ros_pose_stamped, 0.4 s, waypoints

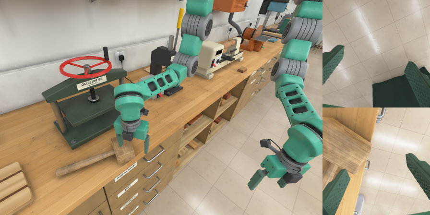R 294 -484 975, -5 2 -100, 35 94 0, 96. L 476 -25 973, 0 0 -100, 0 100 0, 104. Base. Camera 711 -455 1499, -78 13 -61, 10 99 7
right_pose: {position: {x: 0.2938, y: -0.4836, z: 0.9750}, orientation: {x: -0.180, y: -0.983, z: -0.007, w: 0.027}}
right_gripper: {position: 0.0957}
left_pose: {position: {x: 0.4761, y: -0.0248, z: 0.9730}, orientation: {x: 0.000, y: 1.000, z: 0.000, w: 0.000}}
left_gripper: {position: 0.1040}
base: {forward: 0.0000, left: 0.0000, turn_left: 0.000}

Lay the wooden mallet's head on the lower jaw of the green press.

right_pose: {position: {x: 0.2711, y: -0.5761, z: 0.9694}, orientation: {x: -0.480, y: -0.871, z: -0.052, w: 0.093}}
right_gripper: {position: 0.0647}
left_pose: {position: {x: 0.4764, y: -0.0252, z: 0.9731}, orientation: {x: 0.000, y: 1.000, z: 0.000, w: 0.000}}
base: {forward: 0.0000, left: 0.0001, turn_left: 0.000}
